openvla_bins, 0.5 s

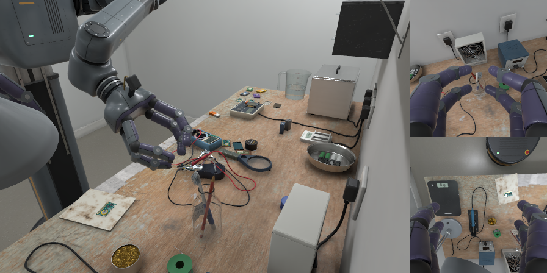R -379 3 464, 2 88 47, 51 -41 75, 151, tips 22 -87 176, 22 87 176, -22 87 176, -22 -87 176. L -62 32 555, 72 68 -12, -61 55 -57, 32, tips 22 28 174, 22 -23 174, -22 -23 174, -22 23 174. Camera 515, -2 -88 -47

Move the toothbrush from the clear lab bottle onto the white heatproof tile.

128 128 128 128 128 128 255 128 128 128 128 128 128 128 128 128 128 128 128 129 129 128 128 128 128 70 128 128 128 128 128 128 128 128 128 128 128 128
